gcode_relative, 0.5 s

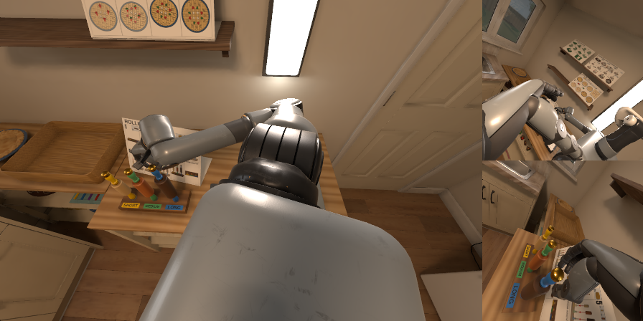R 479 -302 328, -1 0 -100, 99 -13 -1, 34, tips 16 22 123, 26 72 124, 6 71 124, -13 41 63. L 167 293 835, -27 -93 -24, -96 28 -1, 96, tips 17 13 122, 29 -106 123, 6 -107 125, -18 -107 121. Base. Head -71 54. Camera 72 -70 835, 19 -56 -81, -95 -32 0

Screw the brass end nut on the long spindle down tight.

T1 G91 G1 X0.8 Y-1.0 Z-1.4 A0.0 B-0.3 C49.2 S33.1
T1 M100 (index) 0.3 -1.2 0.1
T1 M100 (ring) 0.2 -0.9 2.0
